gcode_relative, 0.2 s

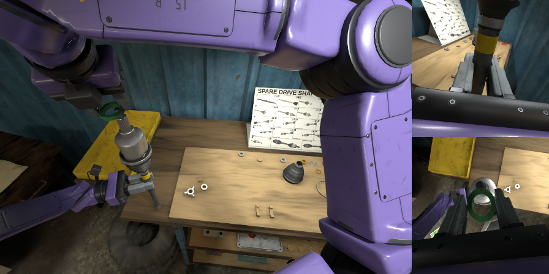R 462 20 514, 51 -9 -86, -16 -99 0, 45. L 491 9 191, -16 -99 0, -99 16 0, 25. Base. Head -23 45. Camera 124 -32 714, 65 -28 -71, -40 -92 0

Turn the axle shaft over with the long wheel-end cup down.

T1 G91 G1 X19.1 Y-3.5 Z-8.2 A0.0 B0.0 C0.0 S44.0
T2 G91 G1 X0.0 Y0.0 Z0.0 A0.0 B0.0 C0.0 S14.5
